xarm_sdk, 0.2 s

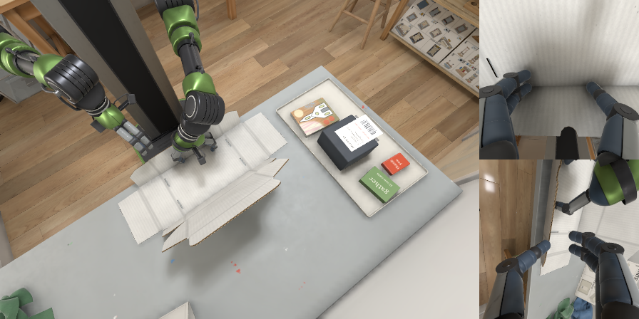R 382 -98 897, 62 17 -76, 72 26 64, 28, tips 0 -22 145, 12 23 146, -12 22 146. L 440 21 802, -9 3 -100, -13 -99 -2, 86, tips 0 52 146, 12 -51 147, -12 -51 147. Base. Camera 799 -14 1497, -34 17 -92, 58 81 -6
right.set_servo_cartesian([382.2, -98.4, 896.7, 140.0, 2.3, 108.0])
right.set_gripper_position(186)
right.move_thumb(0.0, -22.1, 144.7)
right.move_index(11.5, 23.1, 146.3)
right.move_middle(-11.5, 22.2, 146.4)
left.set_servo_cartesian([440.5, 20.9, 801.9, -178.9, 5.4, -7.5])
left.set_gripper_position(581)
left.move_thumb(0.0, 52.4, 145.6)
left.move_index(11.5, -50.6, 146.5)
left.move_middle(-11.5, -51.3, 146.9)
base.move(0.0, 0.0, 0.0)

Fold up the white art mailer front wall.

right.set_servo_cartesian([378.9, -143.8, 899.4, 138.9, -4.7, 127.0])
right.set_gripper_position(101)
right.move_thumb(0.0, -19.1, 145.7)
right.move_index(11.5, 19.1, 146.3)
right.move_middle(-11.5, 18.2, 146.4)
left.set_servo_cartesian([407.9, 20.1, 801.3, -178.7, 5.9, -7.0])
left.set_gripper_position(583)
left.move_thumb(0.0, 53.0, 145.3)
left.move_index(11.5, -50.2, 146.5)
left.move_middle(-11.5, -50.9, 146.9)
base.move(0.0, -0.1, 0.0)
